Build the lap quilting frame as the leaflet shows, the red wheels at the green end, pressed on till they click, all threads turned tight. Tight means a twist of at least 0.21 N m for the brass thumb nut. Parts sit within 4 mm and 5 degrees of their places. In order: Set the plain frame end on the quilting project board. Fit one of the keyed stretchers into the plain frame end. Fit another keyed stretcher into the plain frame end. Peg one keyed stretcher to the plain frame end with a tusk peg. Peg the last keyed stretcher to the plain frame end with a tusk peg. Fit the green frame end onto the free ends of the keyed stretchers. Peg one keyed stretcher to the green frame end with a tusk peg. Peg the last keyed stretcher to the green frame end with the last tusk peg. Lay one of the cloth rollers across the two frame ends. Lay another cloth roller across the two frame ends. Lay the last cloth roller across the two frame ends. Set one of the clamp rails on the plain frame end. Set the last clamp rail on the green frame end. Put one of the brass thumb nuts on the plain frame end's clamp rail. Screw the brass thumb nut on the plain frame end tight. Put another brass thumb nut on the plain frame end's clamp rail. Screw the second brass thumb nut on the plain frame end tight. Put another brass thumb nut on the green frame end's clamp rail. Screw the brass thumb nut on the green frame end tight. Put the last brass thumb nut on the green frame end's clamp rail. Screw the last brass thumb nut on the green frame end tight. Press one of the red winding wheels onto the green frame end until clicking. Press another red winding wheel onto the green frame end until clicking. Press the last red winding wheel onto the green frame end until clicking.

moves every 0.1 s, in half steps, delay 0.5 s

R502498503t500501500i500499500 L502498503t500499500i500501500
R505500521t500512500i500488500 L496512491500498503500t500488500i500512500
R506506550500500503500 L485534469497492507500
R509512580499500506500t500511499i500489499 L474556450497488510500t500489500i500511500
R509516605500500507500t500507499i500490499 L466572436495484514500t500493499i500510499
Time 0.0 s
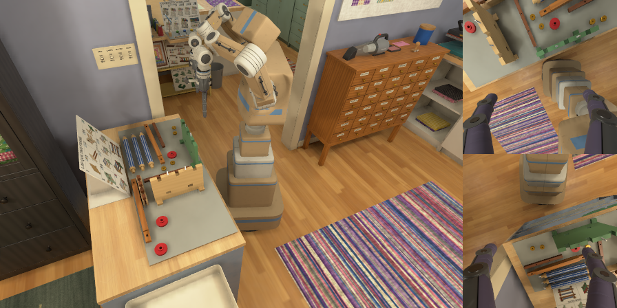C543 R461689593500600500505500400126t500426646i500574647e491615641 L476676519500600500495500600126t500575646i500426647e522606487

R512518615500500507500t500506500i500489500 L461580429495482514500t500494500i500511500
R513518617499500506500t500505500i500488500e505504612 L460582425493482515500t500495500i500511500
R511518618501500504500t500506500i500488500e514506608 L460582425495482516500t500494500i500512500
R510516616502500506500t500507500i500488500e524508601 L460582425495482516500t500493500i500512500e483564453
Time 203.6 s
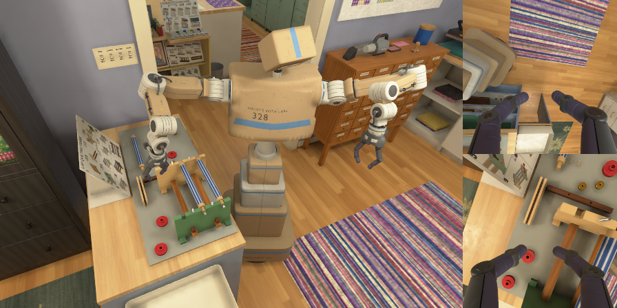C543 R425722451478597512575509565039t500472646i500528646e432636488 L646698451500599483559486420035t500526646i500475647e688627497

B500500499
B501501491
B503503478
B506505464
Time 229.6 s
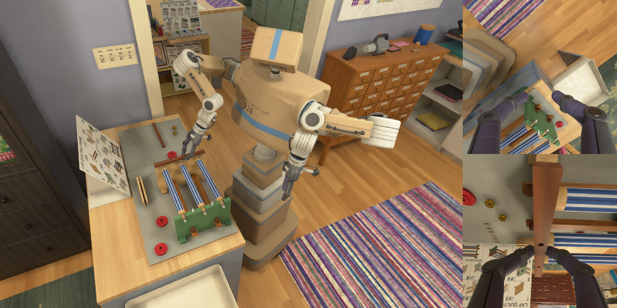C543 R452728488453585476543499410013t500486645i500514646e458631531 L556699411487599489481487403035t500526646i500475647e618626413

R500506503
R500504503
hold
hold
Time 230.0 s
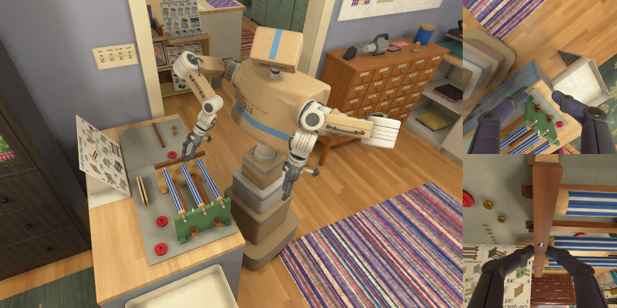C543 R452731488453585476543499410013t500486645i500514646e458633530 L556699411487599489481487403035t500526646i500475647e618626413

Rt500509496i500486494
Rt500503499i500495498
Rt500499500i500501500
Rt500497500i500503500
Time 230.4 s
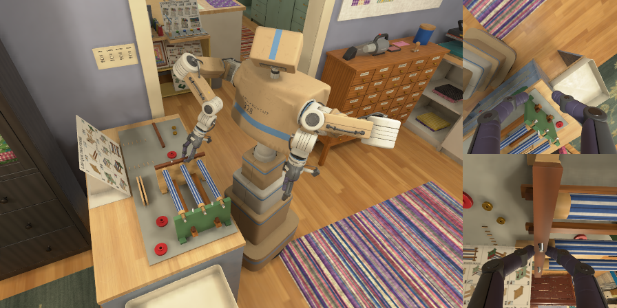C543 R452732488453585476543499410013t500486645i500515646e458634529 L556699411487599489481487403035t500526646i500475647e618626413

Rt500495500i500505500
Rt500489500i500510500
hold
Rt500494500
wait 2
R502494503
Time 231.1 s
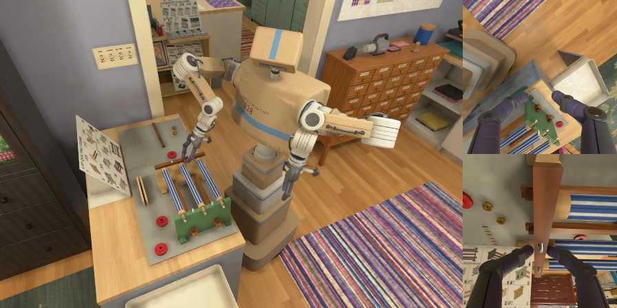C543 R452732488453585476543499410024t500479646i500520646e458634529 L556699411487599489481487403035t500526646i500475647e618626413

R511478509
R519460516
R510452535496510495500e498458528
R491458556493520487500e477460554
R463474579492532481500
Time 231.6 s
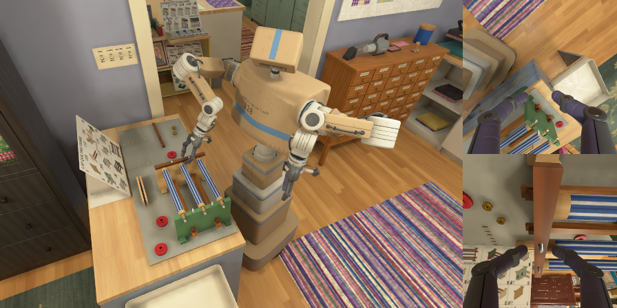C543 R452732488453585476543499410037t500473646i500526646e458634529 L556699411487599489481487403035t500526646i500475647e618626413

R442486594490540475500
R434492600488546474500
R434494600488546474500
R435494601490548475500e459518648
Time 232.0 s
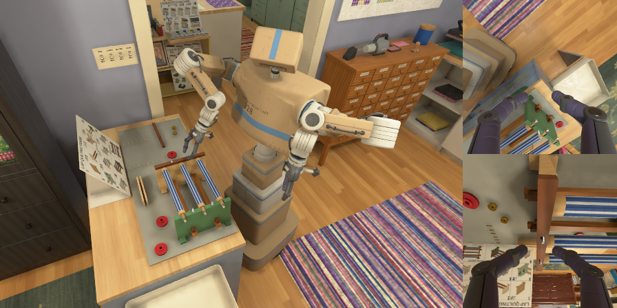C543 R454725493454586477538496408037t500473646i500526646e457626536 L557699411487599489481487403035t500526646i500475647e618625413

R434494600492548476500e479522638
R434496600494548477500
R432498601495548479500
R431500602498550480500
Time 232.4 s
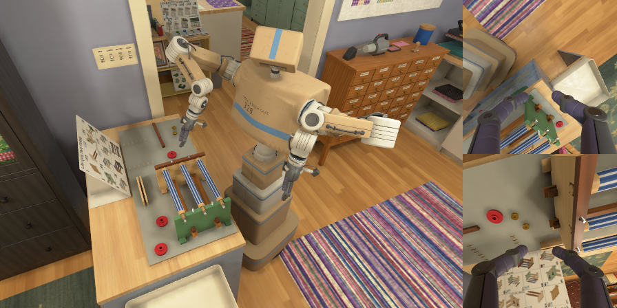C543 R444722509462590481513485402037t500473646i500526646e445626555 L556699411487599489481487403035t500526646i500475647e618625413

R434506600499550478500
R440526591500546483500
R445550584501544484500
R451572575503540488500e494554519
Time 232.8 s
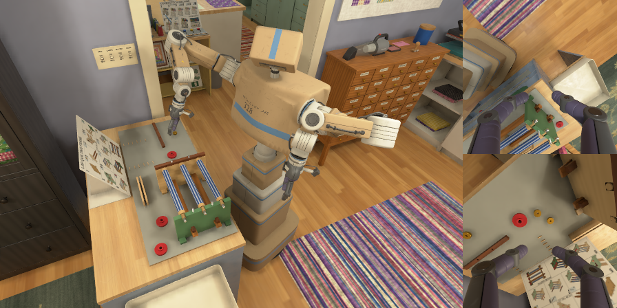C543 R429722533475596487472480406037t500473646i500526646e439633593 L556699411487599489481487403035t500526646i500475647e618626413

R455584567505534489500e491552509
R459586562504532492500e489552495
R460588561504532492500e489552491
R463584559504530492500e487552485
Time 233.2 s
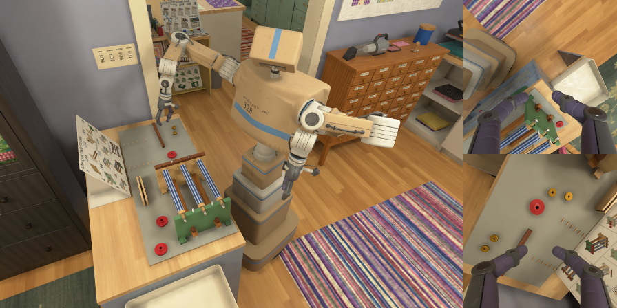C543 R416724550485598492443484420037t500473646i500526646e441641605 L556698411487599489481487403035t500526646i500475647e618626413

R466574552503526493500e488544479
R473560542501522494500
R481540528500514497500
R492518513500506500500
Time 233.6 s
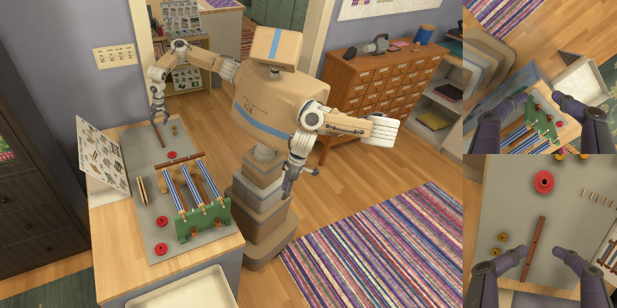C543 R405744567494600498420494440037t500473646i500526646e439654608 L556698411487599489481486403035t500526646i500475647e618626413

hold
hold
hold
hold
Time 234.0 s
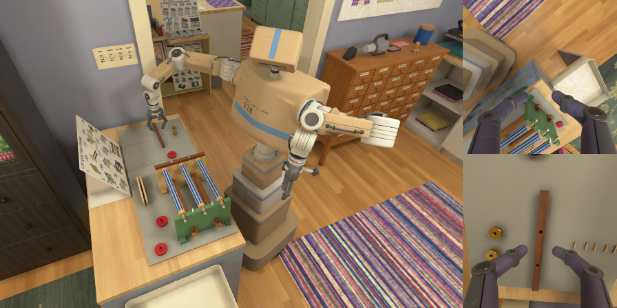C543 R399759577500600500410500456037t500473646i500526646e437662604 L556698411487599489481486403035t500526646i500475647e618626413

hold
hold
R503496498
hold
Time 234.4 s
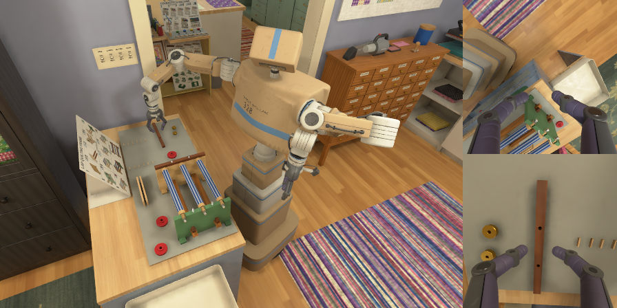C543 R398761578500600500410500457037t500473646i500526646e437662604 L556698411487599489481486403035t500526646i500475647e618626413

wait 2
R503512500t500501500i500497500
R504528502t500506499i500490498
R504536502t500502500i500496499
R503536500t500508498i500489497
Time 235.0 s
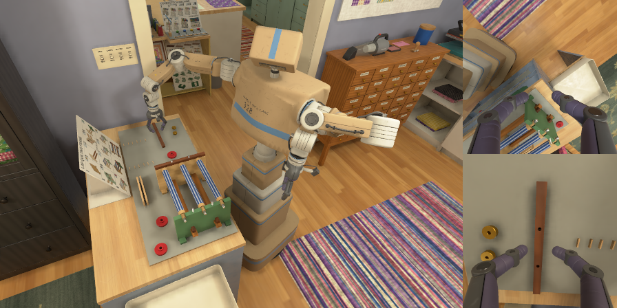C543 R398761578500600500410500457037t500473646i500526646e437662604 L556698411487599489481486403035t500526646i500475647e618626413

R503532500t500497501i500505501
R504526499t500497501
R504514499500500500500
hold
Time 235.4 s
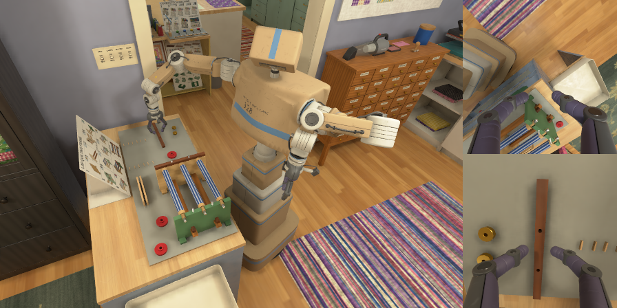C543 R398766578500600500410500457027t500477645i500520645e436665602 L556698411487599489481486403035t500526646i500475647e618626413

hold
hold
Rt500505500i500496500
hold
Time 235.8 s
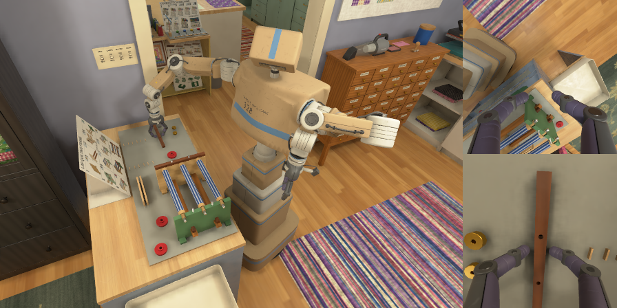C543 R398772578500600500410500457031t500475646i500523646e436667600 L556698411487599489481486403035t500526646i500475647e618626413

Rt500505500
Rt500505500i500496500
Rt500505500i500496500
Rt500505500
Rt500505500i500496500
Rt500505500i500496500
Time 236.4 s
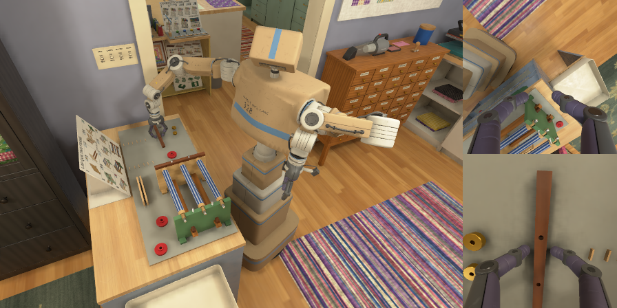C543 R398772578500600500410500457027t500479646i500522646e436668600 L556698411487599489481486403035t500526646i500475647e618626413

Rt500499500i500499500
Rt500510495i500485494
Rt500521489i500469484
Rt500529483i500460475
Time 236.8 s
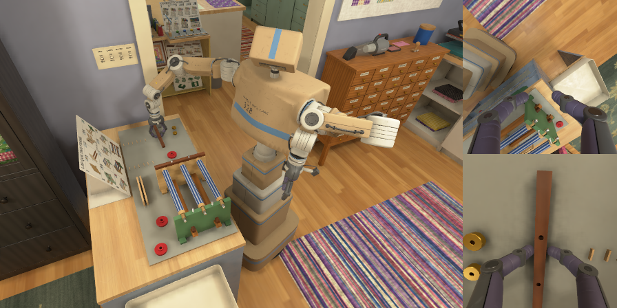C543 R398772578500600500410500457018t500484646i500519646e436668600 L556698411487599489481486403035t500526646i500475647e618626413

R502484499
R502460499t500528484i500461475
R504434492500498500500
R513416481500492500500
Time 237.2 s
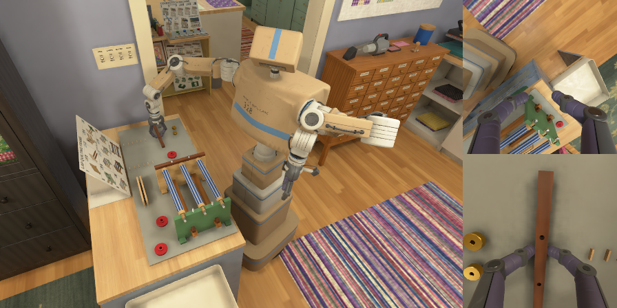C543 R398772578500600500410500457013t500486645i500516646e436668600 L556698411487599489481486403035t500526646i500475647e618626413

R521402465500486500500
R526398451502482499500e499454498
R531392441502478499500e497452485
R533390437502476499500e496446478
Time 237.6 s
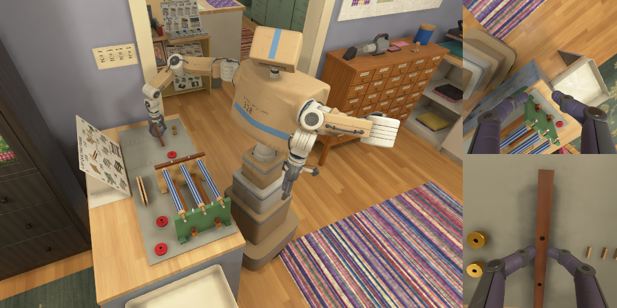C543 R398769578500600500410500457011t500488645i500516645e436666601 L556698411487599489481486403035t500526646i500475647e618626413

R536388437502474499500e498436470
R535392440502476499500e502424462
R535398435500474497500e506418454
R540406426500470497500e509418441
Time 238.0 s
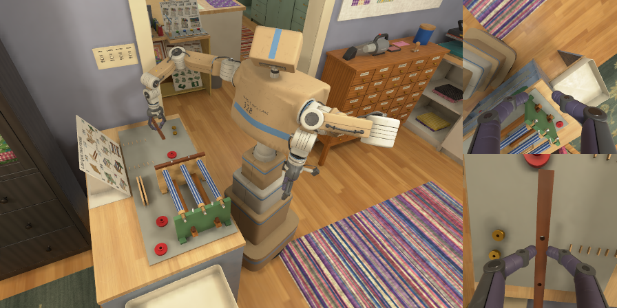C543 R402750571500600500414499449011t500488645i500516645e437658605 L556698411487599489481486403035t500526646i500475647e618626413

R545432416502468499500e506438434
R548462409500464500500e502462427
R545484416499466498500e500478431
R536496437499474498500
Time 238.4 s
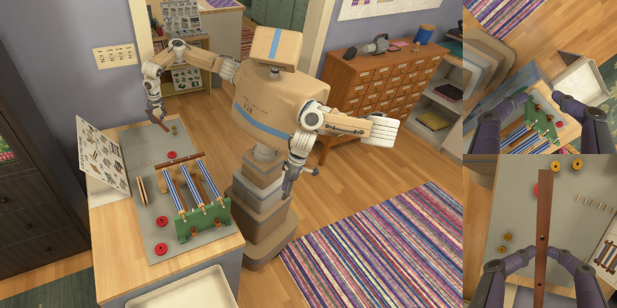C543 R408728558499600500424499435011t500488645i500516645e438645601 L556699411488599489481486403035t500526646i500475647e618626413

R523498461499484498500
R509498486
hold
hold
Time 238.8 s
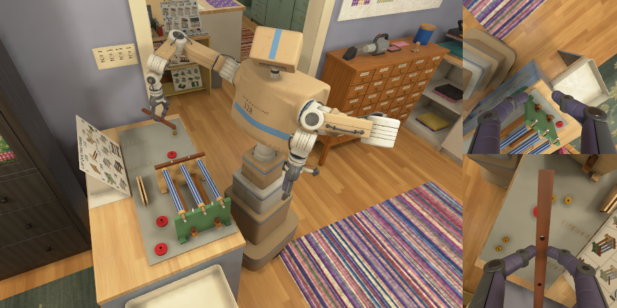C543 R418713539499600500444500417011t500488645i500516645e439631585 L556699411487599489481486403035t500526646i500475647e618626413

R501498502
hold
R501498502
R501498504
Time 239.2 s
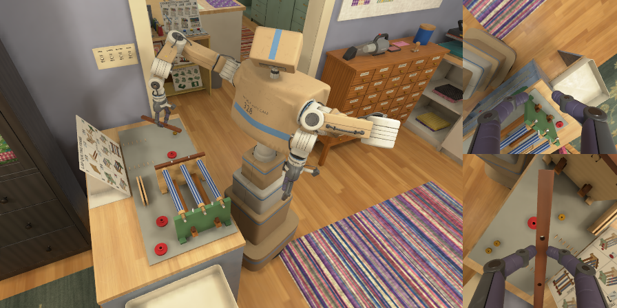C543 R422713531500600500453500412011t500488645i500516645e439630581 L556699411487599489481487403035t500526646i500475647e618626413

hold
hold
hold
B500501500
B503507507
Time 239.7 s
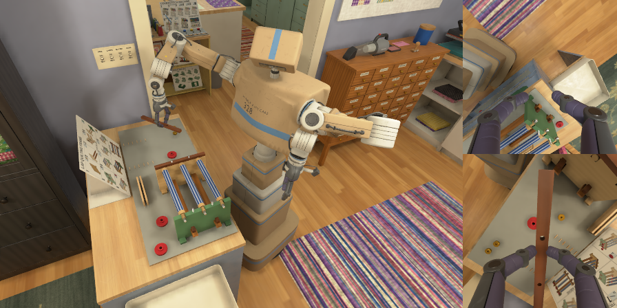C543 R422713531500600500453500412011t500488645i500516645e439630581 L556699411487599489481487403035t500526646i500475647e618626413

B507520521
B512535536
B515545546
B518554555
B519557558
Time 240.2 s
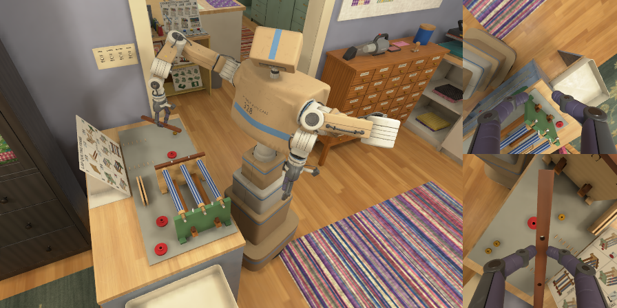C543 R422713532500600500453500412011t500488645i500516645e439630581 L556698411487599489481486403035t500526646i500475647e618626413

B518556557
B516550551
Rt500526485i500460474 B513539540
R497498507 B509526527
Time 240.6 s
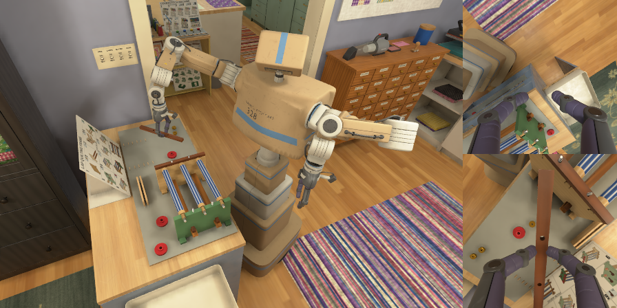C543 R429713501500600500463500407011t500488645i500516645e442630547 L576699396489599488492487401035t500526646i500475647e641626404

hold
hold
hold
R522500479500490500500 L501498502 B500500500
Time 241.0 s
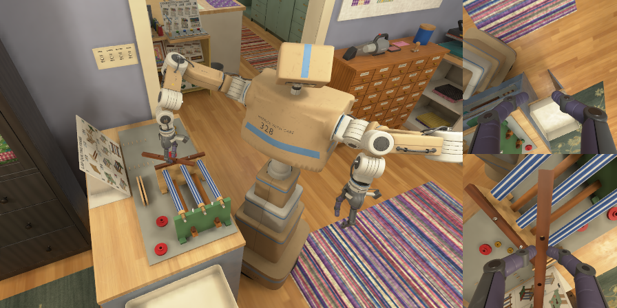C543 R446713461500600501478501403011t500488645i500516645e450630511 L607699380490599486508487401035t500526646i500475647e668626398

R549500452498478501500
R568502434500468503500
R575502426498462501500
R576506425498460501500
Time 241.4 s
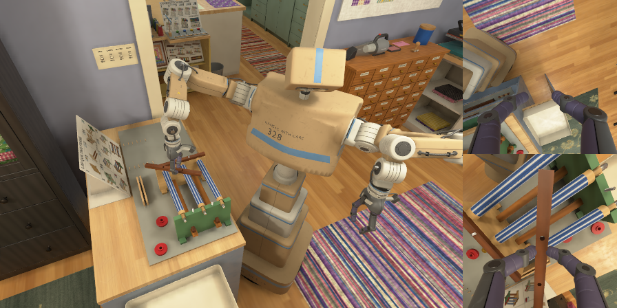C543 R449713454500600500481500402011t500488645i500516645e451630506 L613698378491599485511486402035t500526646i500475647e671625398

R577506422497460500500e553496417
R579504421497460500500
R579506421497460500500
R568518434498466501500
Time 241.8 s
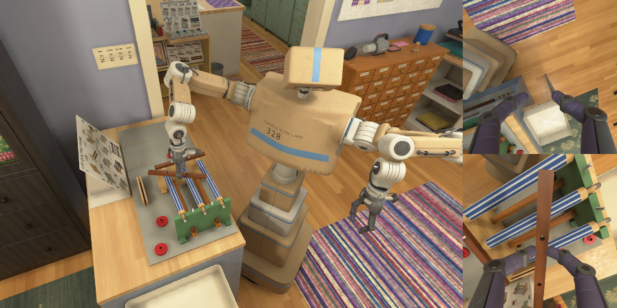C543 R459714443499600500498500400011t500488645i500516645e456629493 L614699377491599486511487402035t500526646i500475647e672626398

R552528450497472502500
R529536472496484501500
R510536490497494500500
R501524502
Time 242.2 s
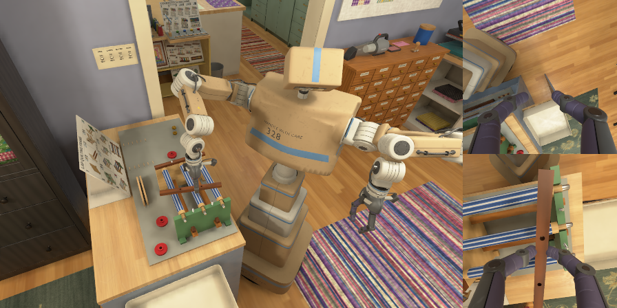C543 R476716426499600499527499404011t500488645i500516645e469629476 L614699378491599485511486402035t500526646i500475647e672626398

hold
hold
hold
R493498515
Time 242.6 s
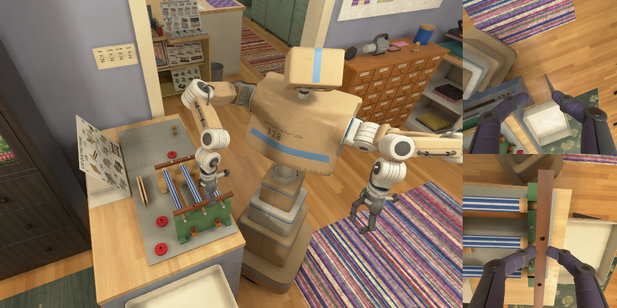C543 R485723416499600498543499410011t500488645i500516645e474634468 L614699378491599486511487402035t500526646i500475647e672626398

R489500525
R487502529
R489502525
R492500516
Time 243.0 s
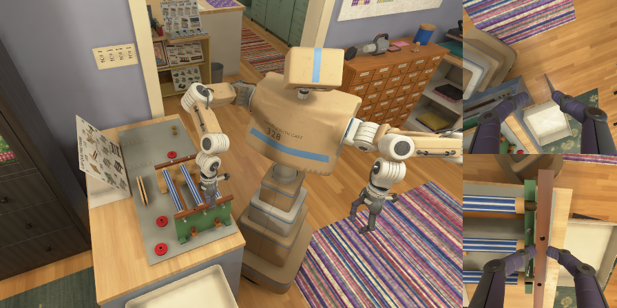C543 R485725416499600498543498410011t500488645i500516645e474635468 L614699378491599486511487402035t500526646i500475647e672626398

R497498507
hold
hold
hold
